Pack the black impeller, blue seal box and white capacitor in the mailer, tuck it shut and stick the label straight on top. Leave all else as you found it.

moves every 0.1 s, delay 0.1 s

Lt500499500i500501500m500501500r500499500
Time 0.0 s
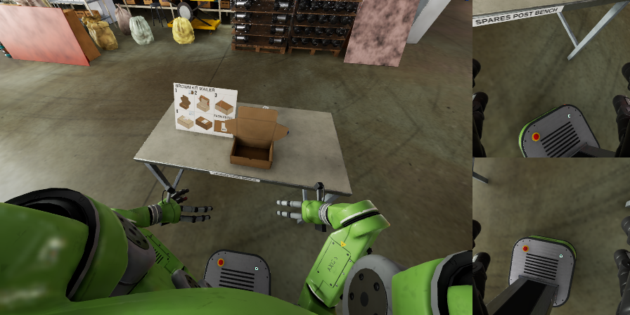C554 R560646300480589540598520505126t518426647i518574647m482574647r482426647e543635220 L463649306561565546575472440126t518574647i518426647m482426647r482574647e480636232

R509499519502504498500t500506500i500494500m500494500r500506500e508502511 L485506514502503508500t500494500i500506500m500506500r500494500
R524499548505510494500t500512500i500489500m500489500r500511500 L461515536505509521500t500488500i500512500m500512500r500488500
R528498566508512492500t500511500i500489500m500489500r500511500 L449516553507512529500t500489500i500512500m500512500r500488500
R524496571510511491500t500509499i500490499m500490499r500511499 L450511561508513531500t500491500i500511500m500511500r500489500
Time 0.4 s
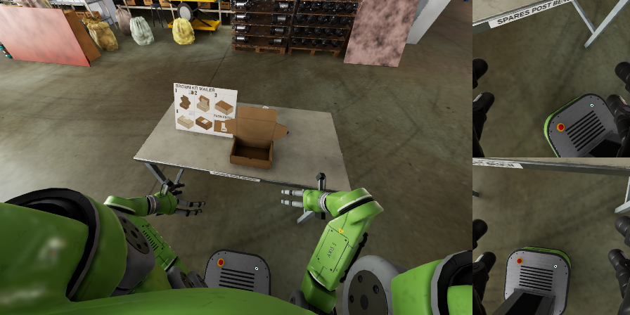C554 R567646314489588546599514497114t518435647i518565647m482565647r482435647e548637228 L452654317551574544573490433114t518565647i518435647m482435647r482565647e471639238

R518499565512510490500t500506500i500489500m500489500r500511500 L458506559509513532500t500494500i500511500m500511500r500489500
R513503554514508489500t500505500i500489500m500489500r500511500 L466503553509513532500t500495500i500511500m500511500r500489500
R509509541515508488500t500506500i500488500m500488500r500512500 L473503543509513533500t500495500i500511500m500511500r500489500
R507516530516508488500t500507500i500489500m500489500r500511500 L478504533508513534500t500493500i500511500m500511500r500489500
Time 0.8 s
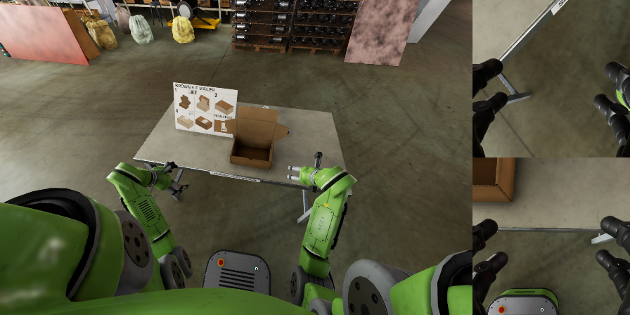C554 R575647340508580560599501485093t518443647i518553647m482553647r482448647e554641240 L434657340522586546553529420092t518557647i518448647m482448647r482552647e455642252

R507519519517509488500t500508500i500496500m500496500r500504500 L481507523506514535500t500492500i500511500m500511500r500489500
R509519510519510487500t500508500i500496500m500496500r500504500 L482510515504514537500t500491500i500512500m500512500r500488500
R511516503521510488500t500508500 L481511507502514538500t500491500i500512500m500512500r500488500
R513511497522510489500t500504500i500486499m500486499r500514499 L480509501501513539500t500491500i500505500m500505500r500495500
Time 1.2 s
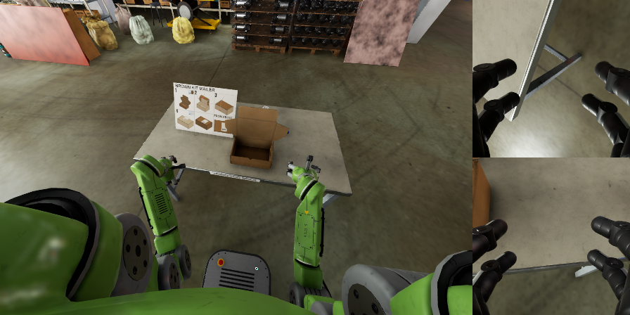C554 R579655349531560574595489469076t518453647i518545647m482545647r482455647e553643232 L425661351487585551513552416070t518547647i518461647m482461647r482539647e454643255

R512503496523508490500t500499500i500499500m500499500r500501500 L479505498501513539500t500492500i500505500m500505500r500495500
R508498498523505491500t500501500i500499500m500499500r500501500 L480499497501513540500t500490500i500503500m500503500r500497500
R504496502521501493500i500505500m500505500r500494500 L482493499501513540500t500497499i500507499m500507499r500493499
R501496507519498494500r500497500 L485489503502514539500t500487497i500522494m500522494r500478494
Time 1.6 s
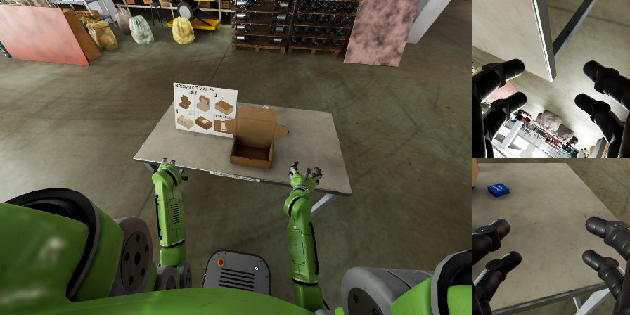C554 R584655349545529584589489456069t518455647i518540647m482540647r482460647e552643220 L415662351452567557466546418052t518536647i518467647m482467647r482532647e457643245

R501498511515495495500 L490486508502515538500t500496500i500501500m500501500r500499500
R501502514511493496500 L495484513501515537500t500491499i500508498m500508498r500492498
R502505513507492497500 L499484515501516535500t500502501i500489502m500489502r500511502
R503506510504492497500 L503485517500517535500
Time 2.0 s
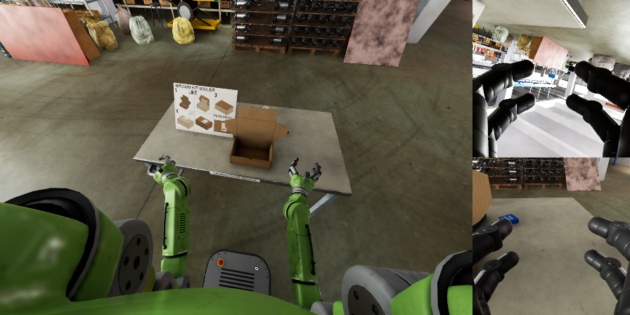C554 R584654355539509592592492462070t518457647i518542646m482542646r482458647e551643220 L410654357438535571430518431034t518527646i518477645m482477645r482523645e457643237

R504506506503492496500 L506487517498517535500i500492502m500492502r500508502
R505503502503491496500 L508489516496516534500
R504499497503491497500 L508492513495516534500
R503493493504491497500 L507493511494516535500
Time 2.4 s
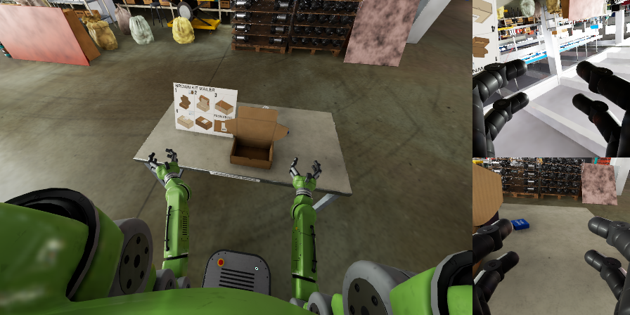C554 R586656357527502596596488473070t518457647i518542646m482542646r482458647e549644223 L413648365447508584417475450045t518530646i518469647m482469647r482531647e458643236

R500489491504490497500 L507493507493515535500
R497487492503488499500 L508492504492514536500
R494487494499487501500 L510490501492514536500
R493491496494488503500 L512487500493515536500
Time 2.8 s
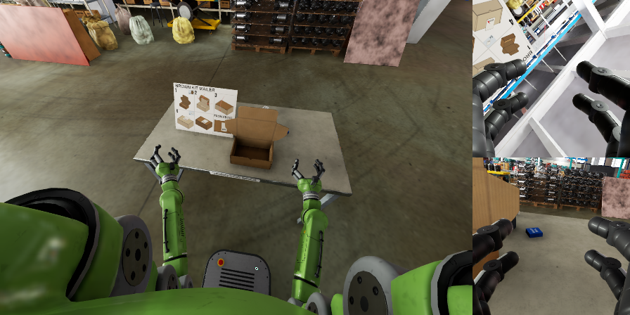C554 R585651354511498599598487489070t518457647i518542646m482542646r482458647e546644222 L418645369467495594435429473046t518531646i518469647m482469647r482531647e460643236

R493496497489489505500e498494505 L514484501494516536500e504500501
R495501497483491506500 L516482501495516536500e504499506
R498503496478495507500 L517480502495517535500
R501503492475500507500 L519481502493517534500
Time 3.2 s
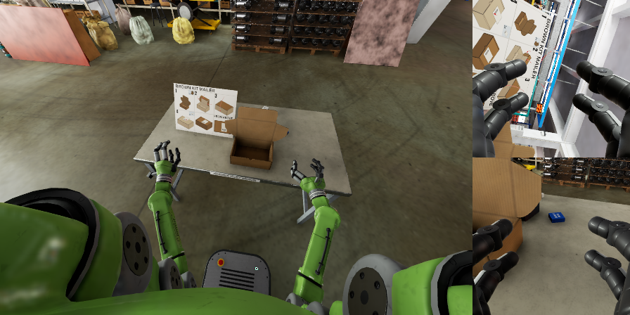C554 R581652353496518598600493505070t518457647i518542646m482542646r482458647e545642224 L425639369493493600478403492046t518531646i518469647m482469647r482531647e462644237

R500501487473503506500 L518482502491517532500
R497497481473504504500 L515484502490517531500
R494492475474504501500 L511487501488515530500
R491488470475504499500 L508489500486513530500
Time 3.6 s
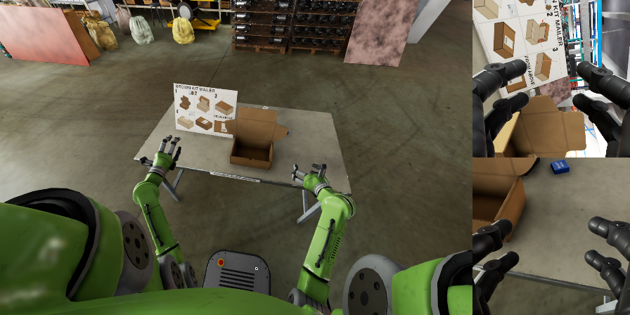C554 R581653346497554584600502502070t518457647i518542646m482542646r482458647e547639227 L433633370517510598526404505046t518531646i518469647m482469647r482531647e461644243

R493489475481503498500 L504490498485512530500
R497494488491501499500 L500490496485510529500
L499490493485508530500
L500490490485508531500
